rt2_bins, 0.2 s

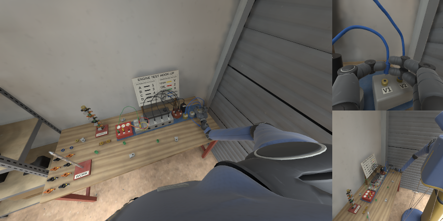R 805 -663 110, 94 -34 0, -34 -94 4, 4, tips 0 -15 157, 15 11 160, -15 13 160. Base. Camera 129 -35 1011, 62 -21 -75, -33 -94 0

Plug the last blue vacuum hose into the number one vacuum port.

0 128 128 128 128 128 128 255 128 128 128 128 128 128 128 128 128 128 128 128
